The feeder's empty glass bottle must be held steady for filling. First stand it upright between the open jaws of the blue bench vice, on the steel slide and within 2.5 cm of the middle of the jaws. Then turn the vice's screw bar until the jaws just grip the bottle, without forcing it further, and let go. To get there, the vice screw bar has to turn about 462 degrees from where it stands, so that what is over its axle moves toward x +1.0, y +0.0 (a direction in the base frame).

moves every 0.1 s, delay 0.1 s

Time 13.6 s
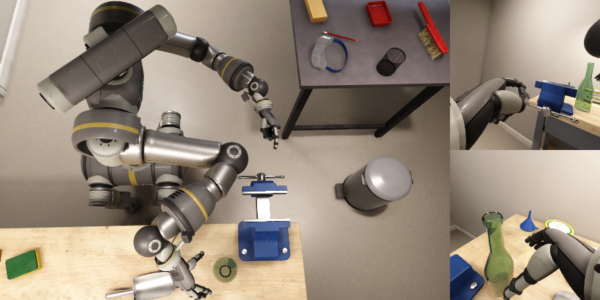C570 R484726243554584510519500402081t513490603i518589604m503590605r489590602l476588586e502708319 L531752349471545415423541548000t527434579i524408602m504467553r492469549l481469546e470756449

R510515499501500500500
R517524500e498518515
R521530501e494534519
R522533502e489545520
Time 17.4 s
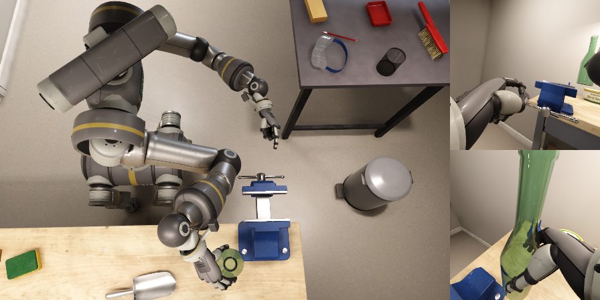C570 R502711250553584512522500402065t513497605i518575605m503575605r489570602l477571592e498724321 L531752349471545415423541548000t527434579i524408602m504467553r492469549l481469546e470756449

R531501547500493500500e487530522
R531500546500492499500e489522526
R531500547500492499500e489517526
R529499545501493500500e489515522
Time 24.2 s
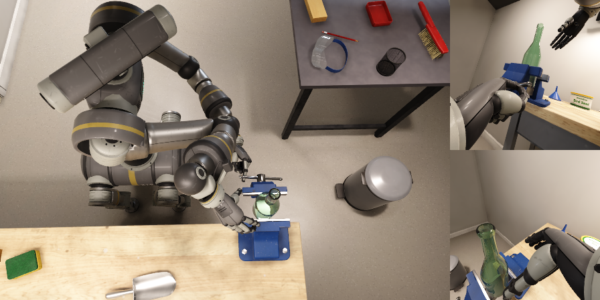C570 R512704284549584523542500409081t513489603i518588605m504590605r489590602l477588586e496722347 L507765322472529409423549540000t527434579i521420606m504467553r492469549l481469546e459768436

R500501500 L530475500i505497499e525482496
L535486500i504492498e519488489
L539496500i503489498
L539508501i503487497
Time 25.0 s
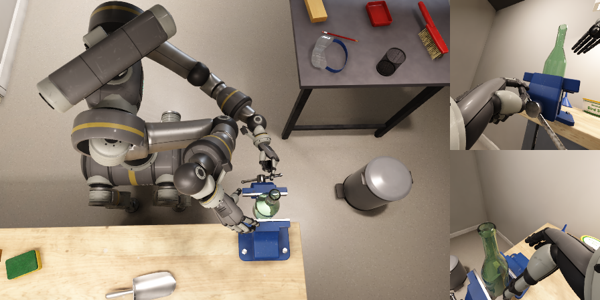C570 R512704284549584523542500409081t513489603i518588605m504590605r489590602l477588586e496723347 L532764322471529409424551540000t528434579i530413603m504467553r492469549l481469546e470761424

L499542500i495490496
L488540500i493495498e487509492
L479536499i492497499e483512499
L473528499i492501501e479514505
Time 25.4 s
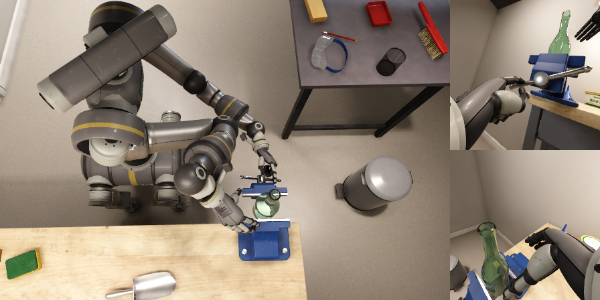C570 R512704284549584523542500409081t513489603i518588605m504590605r489590602l477588586e496723347 L531778322472529408424551539000t528434579i530397596m504467553r492469549l481469546e466764417

L470520499i493505504e478515509
L472512499i493508505
L475506499i496510506
L478502499i497512507
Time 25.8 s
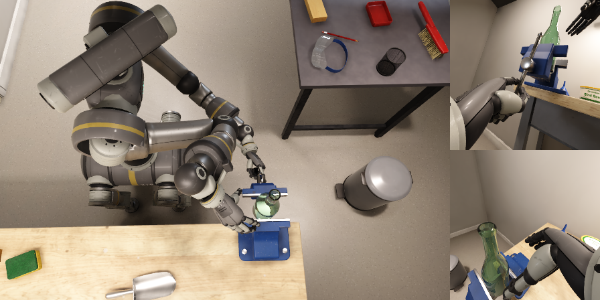C570 R512704284549584523542500409081t513489603i518588605m504590605r489590602l477588586e496723347 L520784321472529408423550539000t528434579i521394595m504467553r492469549l481469546e459769419

L482500499i499512507
L486500499i500512506
Li502512505
Li503512504
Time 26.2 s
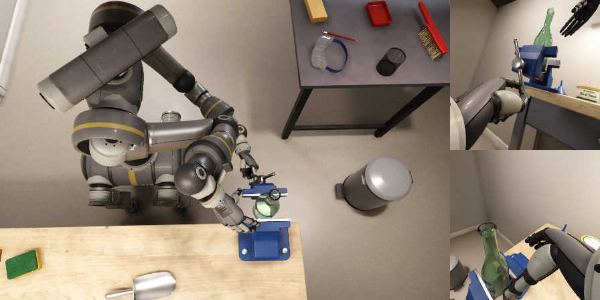C570 R512704284549584523542500409081t513489603i518588605m504590605r489590602l477588586e496723347 L514783321472529408423550539000t528434579i518404601m504467553r492469549l481469546e454771423

Li503509503
hold
L499501501i503504501
L502502507i503504501
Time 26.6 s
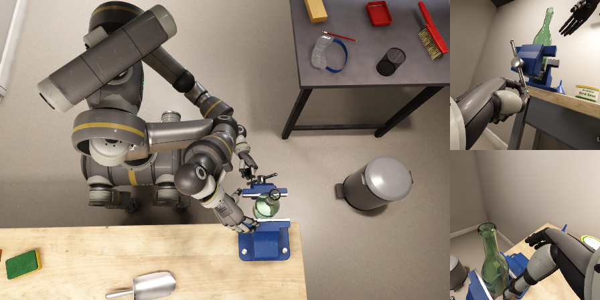C570 R512704284549584523542500409081t513489603i518588605m504590605r489590602l477588586e496723347 L514784321472529409423550540000t528434579i521413604m504467553r492469549l481469546e454772423

L505503515i503503501
L505502527i504501501
L502501536i502494498
L500500544i500493498e492500535
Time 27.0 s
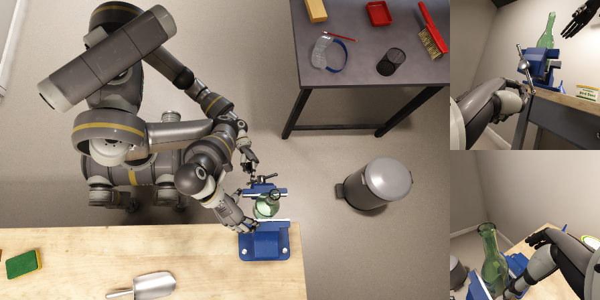C570 R512704284549584523542500409081t513489603i518588605m504590605r489590602l477588586e496723347 L516785329472529409423550540000t528434579i525415605m504467553r492469549l481469546e453772427

L498500546i499494498e491499536
L498500538e492498529
L499500526
L500500513
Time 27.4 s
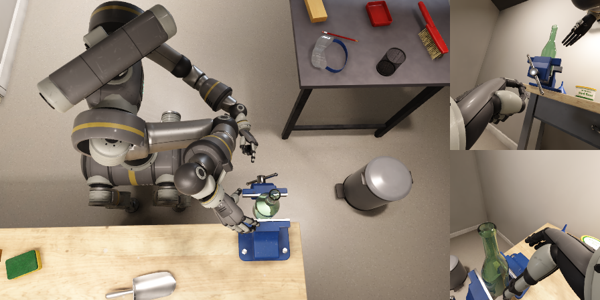C570 R512704284549584523542500409081t513489603i518588605m504590605r489590602l477588586e496723347 L515784346472529409423550540000t528434579i524409603m504467553r492469549l481469546e450771440

L500501505
hold
hold
hold
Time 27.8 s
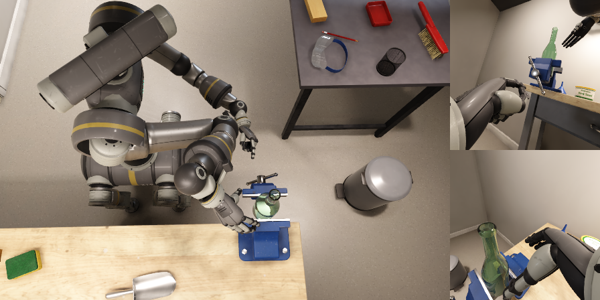C570 R512704284549584523542500409081t513489603i518588605m504590605r489590602l477588586e496723347 L515785349472529409423550540000t528434579i524408602m504467553r492469549l481469546e449771443

hold
hold
hold
hold
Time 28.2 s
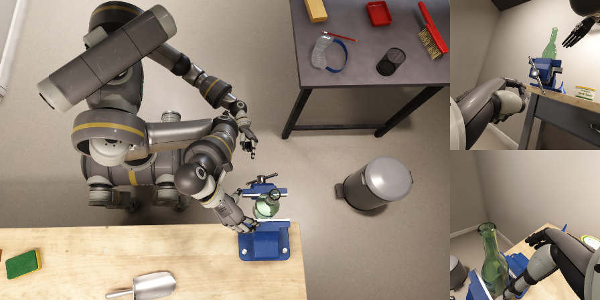C570 R512704284549584523542500409081t513489603i518588605m504590605r489590602l477588586e496723347 L515785349472529409423550540000t528434579i524408602m504467553r492469549l481469546e449771443

hold
hold
hold
hold
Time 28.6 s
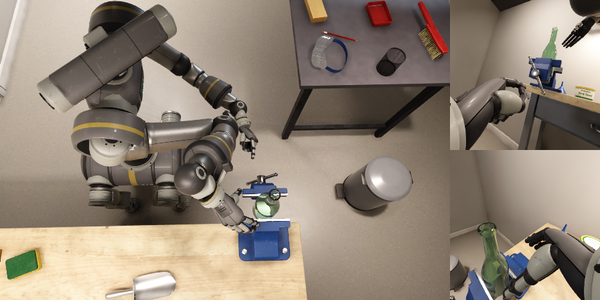C570 R512704284549584523542500409081t513489603i518588605m504590605r489590602l477588586e496723347 L515785349472529409423550540000t528434579i524408602m504467553r492469549l481469546e449771443

done
